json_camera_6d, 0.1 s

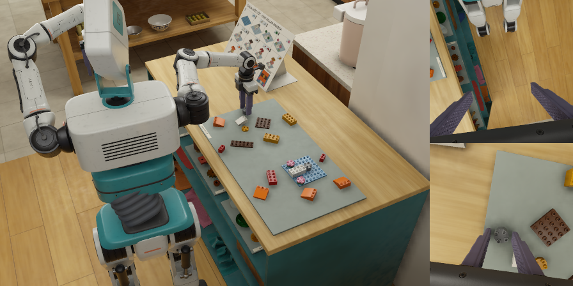R 141 -155 2172, 3 75 66, 45 58 -68, 45. L -411 -288 1834, 3 75 67, -95 23 -22, 128. Base. Camera 2165, -3 -75 -67
{"right": {"position": [0.141, -0.155, 2.172], "rotation": [0.892, -0.320, 0.319, 0.450, 0.581, -0.678], "gripper": 0.045}, "left": {"position": [-0.411, -0.288, 1.834], "rotation": [0.316, 0.625, -0.714, -0.948, 0.233, -0.216], "gripper": 0.128}, "base": [0.000, 0.000, 0.000]}

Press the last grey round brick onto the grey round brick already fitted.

{"right": {"position": [0.142, -0.155, 2.173], "rotation": [0.892, -0.321, 0.317, 0.450, 0.582, -0.677], "gripper": 0.045}, "left": {"position": [-0.411, -0.288, 1.834], "rotation": [0.316, 0.625, -0.714, -0.948, 0.233, -0.216], "gripper": 0.128}, "base": [0.000, 0.000, 0.000]}
